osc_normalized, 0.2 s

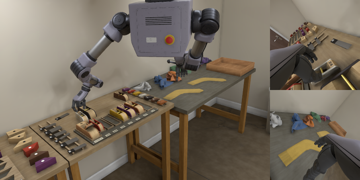R 628 -9 1017, -6 4 -100, 99 -11 -6, 96, tips 15 -12 123, 26 105 124, 5 106 125, -16 106 122, -40 102 103. L 120 625 940, 0 0 -100, 82 -57 0, 45, tips 15 -17 125, 23 -77 126, 5 -77 126, -11 -40 66, -27 -38 60. Base. Camera -1220 -233 1698, 88 29 -39, 28 -96 -6

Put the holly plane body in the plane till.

[0.000, 0.000, 0.000, 0.000, 0.000, 0.000, -1.00, 0.000, 0.000, 0.000, 0.000, 0.000, 0.000, 0.000, 0.000, 0.000, 0.000, 0.000, 0.000, 0.000, 0.000, 0.000, -0.026, -0.033, -0.091, 0.006, -0.003, -0.007, 0.06, 0.000, 0.000, 0.000, 0.000, 0.000, 0.000, 0.000, 0.000, 0.000, 0.000, 0.000, 0.000, 0.000, 0.000, 0.000, 0.000, 0.000, 0.000]
